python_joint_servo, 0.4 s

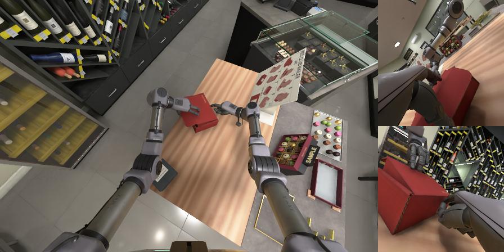R joints 37 11 48 75 -64 -70, 649 -188 897, 16 49 -86, 63 62 47, 0, tips 33 78 95, 26 110 121, 5 40 64, -11 38 59, -27 36 54. L joints 39 -11 66 48 -92 -85, 597 3 978, 14 -34 -93, 11 94 -33, 96, tips 16 15 122, 26 -106 124, 5 -107 125, -11 -40 66, -27 -38 60. Torso joints 549. Base. Head 0 66. Camera 219 0 1639, 41 0 -91, 0 -100 0
right.servo_j([0.651, 0.193, 0.837, 1.303, -1.125, -1.214])
right.gripper.move(0.000)
right.move_thumb(0.033, 0.078, 0.095)
right.move_index(0.026, 0.110, 0.121)
right.move_middle(0.005, 0.040, 0.064)
right.move_ring(-0.011, 0.038, 0.059)
right.move_little(-0.027, 0.036, 0.054)
left.servo_j([0.673, -0.184, 1.156, 0.833, -1.605, -1.486])
left.gripper.move(0.096)
left.move_thumb(0.016, 0.015, 0.122)
left.move_index(0.026, -0.106, 0.124)
left.move_middle(0.005, -0.107, 0.125)
left.move_ring(-0.011, -0.040, 0.066)
left.move_little(-0.027, -0.038, 0.060)
torso.move(0.549)
base.move(0.000, 0.000, 0.000)
head.move(0.001, 1.153)

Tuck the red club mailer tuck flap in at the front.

right.servo_j([0.651, 0.192, 0.837, 1.301, -1.128, -1.215])
right.move_index(0.026, 0.111, 0.121)
left.servo_j([0.679, -0.180, 1.129, 0.911, -1.559, -1.529])
left.gripper.move(0.093)
left.move_thumb(0.014, 0.009, 0.124)
left.move_index(0.025, -0.106, 0.125)
left.move_ring(-0.012, -0.041, 0.065)
left.move_little(-0.027, -0.038, 0.059)
head.move(-0.001, 1.153)
